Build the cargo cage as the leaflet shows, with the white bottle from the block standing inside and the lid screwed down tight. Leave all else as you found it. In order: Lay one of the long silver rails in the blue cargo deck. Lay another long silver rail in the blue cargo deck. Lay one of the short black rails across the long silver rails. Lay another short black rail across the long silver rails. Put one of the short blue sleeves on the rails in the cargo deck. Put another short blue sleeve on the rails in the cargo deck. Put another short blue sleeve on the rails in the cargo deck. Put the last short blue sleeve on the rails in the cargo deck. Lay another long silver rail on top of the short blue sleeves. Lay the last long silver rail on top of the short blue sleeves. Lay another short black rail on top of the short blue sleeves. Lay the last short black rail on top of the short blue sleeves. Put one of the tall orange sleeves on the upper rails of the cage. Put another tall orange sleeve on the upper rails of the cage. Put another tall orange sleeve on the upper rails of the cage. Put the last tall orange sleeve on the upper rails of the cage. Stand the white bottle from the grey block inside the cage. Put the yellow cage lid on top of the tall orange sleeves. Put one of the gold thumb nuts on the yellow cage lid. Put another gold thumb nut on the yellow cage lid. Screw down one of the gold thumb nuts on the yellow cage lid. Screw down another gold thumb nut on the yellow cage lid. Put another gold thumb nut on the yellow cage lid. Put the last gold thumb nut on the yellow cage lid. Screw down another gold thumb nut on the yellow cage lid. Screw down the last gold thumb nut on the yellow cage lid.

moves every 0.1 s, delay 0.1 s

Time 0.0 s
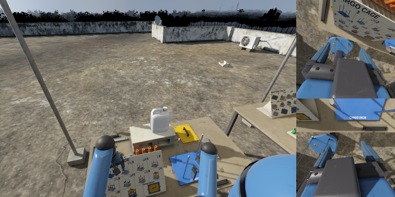C533 R578705357500600500591500542094e552659283 L455678345500600500591500542094e450645269 E475533

hold
E510509
E535530
E565556
E584573
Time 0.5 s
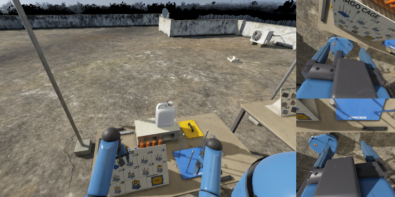C537 R588704351500600500594500535094e556658279 L465677349500600500594500535094e454644274 E480537

E583572
E561552
hold
hold
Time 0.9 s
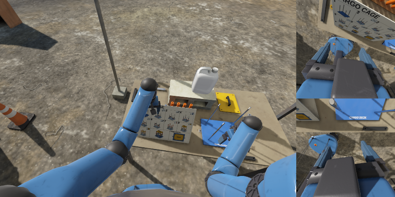C553 R623698320500600500600500503094e569652262 L505671357500600500600500503094e471638290 E498553

hold
hold
hold
hold
L492501506500499500460
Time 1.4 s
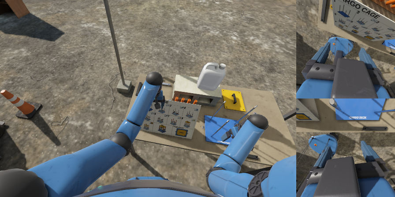C555 R625698317500600500600500500094e570652260 L509671358500600500600500500094e472638291 E500554

L483502513501498500460
L474503518502498499460
L467504522502497499460
L461505524502496499472
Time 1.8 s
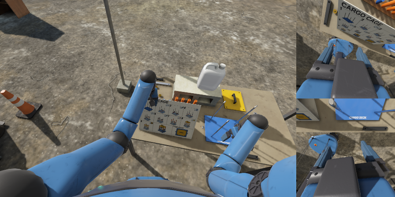C555 R625698317500600500600500500094e570652260 L500672364501600502600499503067e469638293 E500554

L457505525503496499500
L454505524503496500500
L453504521503496500500
L452504519503496500500
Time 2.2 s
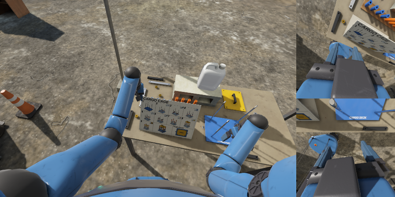C555 R625698317500600500600500500094e570652260 L481674374502600506600498509046e462637296 E500554

L451505517503496500500
L450505515503496501500
L450505513503496501500
L450504511503496501500
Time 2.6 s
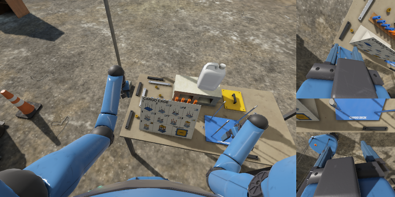C555 R625698317500600500600500500094e570652260 L462676381501600509599497514046e453637298 E500554

L450504508503496501500
L453504506502497501500
L459504504502497501500
L467503502502497501500
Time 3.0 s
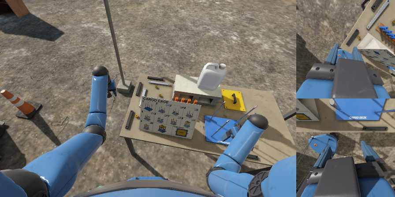C555 R625698317500600500600500500094e570652260 L438679385500599513598498520046e445636299 E500554

L475502500501498501500
L486501500501499501500
hold
hold
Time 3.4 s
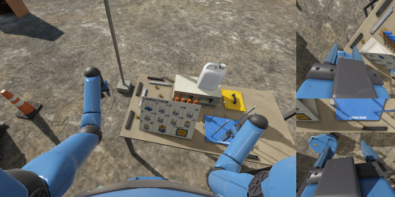C555 R625698317500600500600500500094e570652260 L429680386498599515597498522046e440636299 E500554

hold
hold
hold
B502500498
B505499493
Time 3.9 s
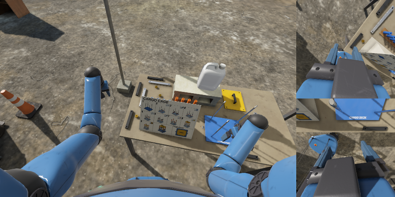C555 R625698317500600500600500500094e570652260 L429680386498599515597498522046e440636299 E500554

B509498488
B513498484
B517497480
B520496476
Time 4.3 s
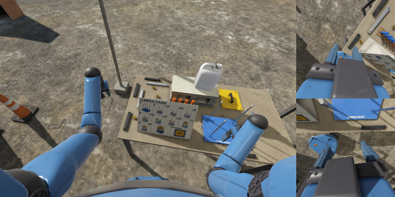C555 R625698318500600500600500500094e571652261 L429679386498599515597498522046e441636300 E500554

B523496472
B526496468
B528495465
B530494463
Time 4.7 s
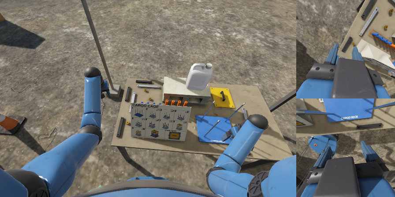C555 R625698317500600500600500500094e570652261 L429680386498599515597498522046e440636299 E500554

B532494460
B534493458
B535493457
B535493456
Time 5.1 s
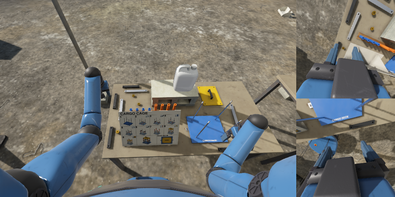C555 R625698317500600500600500500094e571652261 L429680386498599515597498522046e441636299 E500554

B535493455
B535493456
B535493457
B534493458
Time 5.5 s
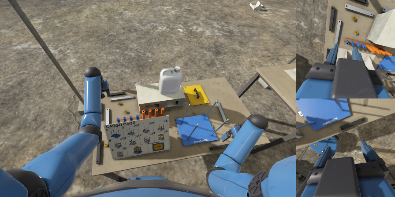C555 R625698317500600500600500500094e570652260 L429680386498599515597498522046e440636299 E500554

B533494459
B531494461
B529495464
B526495468
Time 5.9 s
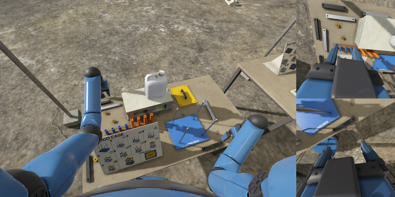C555 R625698317500600500600500500094e570652260 L429680385498599515597499522046e440636298 E500554

B523496471
B520496475
B518497478
B514498483
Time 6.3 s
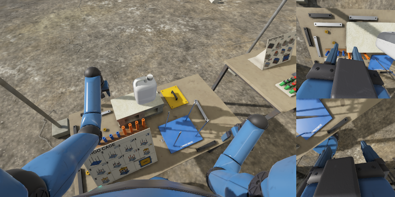C555 R625698317500600500600500500094e570652260 L429680386498599515597499522046e440636299 E500554

B510498487
B506499492
hold
hold
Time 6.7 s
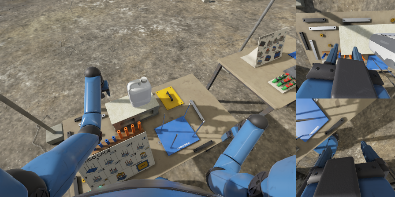C555 R625698317500600500600500500094e570652260 L429680385498599515597499522046e440636298 E500554

hold
hold
hold
hold
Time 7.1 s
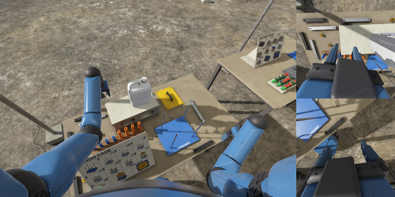C555 R625698317500600500600500500094e571652261 L429680386498599515597498522046e440636299 E500554

R500502500 L500502501
R500508500e500508500 L500507500e500508500
R500516499e500517500 L500515499e500517500
R500521499e500521500 L500522499e500522499
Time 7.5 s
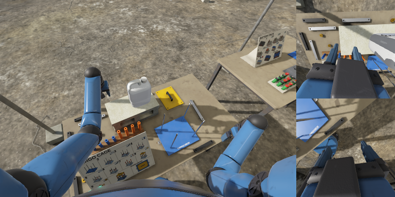C555 R625699317500600500600500500094e570652260 L429680386498599515597498522046e440636299 E500554

R500524500e500521500 L500525500e500521499
R500524501e500520500 L500524500e500521499
R500520500e500520500 L500520500e500520500
R500512500e501519501 L500512500e500518501
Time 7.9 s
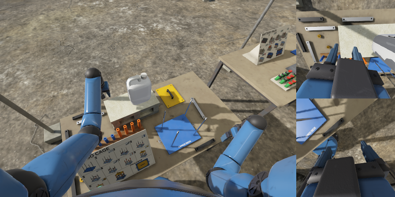C555 R625700317500600500600500500094e570652260 L429681386498599515597498522046e440636299 E500554

hold
hold
hold
hold
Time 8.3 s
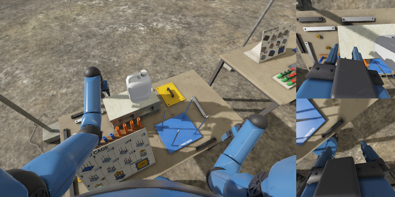C555 R625698317500600500600500500094e570652260 L429679386498599515597498522046e440636299 E500554

hold
L492505496
L483511492499499500500
L476514489498498500500
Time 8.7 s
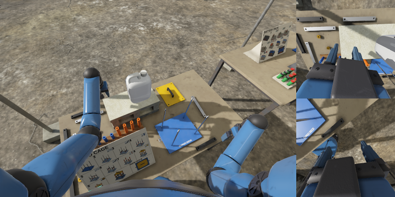C555 R625698317500600500600500500094e570652260 L426681384498599515597499523046e440637298 E500554

L472516487499497500500
L469519483499497500500
L467521480498497501500
L465523477498497501500
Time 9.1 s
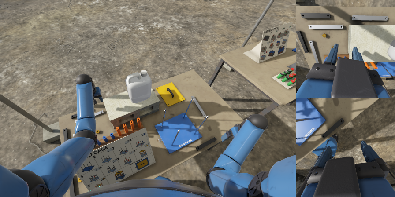C555 R625698317500600500600500500094e570652260 L414689378498599512596499527046e436639294 E500554

L464525474498497500500
L464525471497497500500
L465525469497497500500
L467525467498496500500
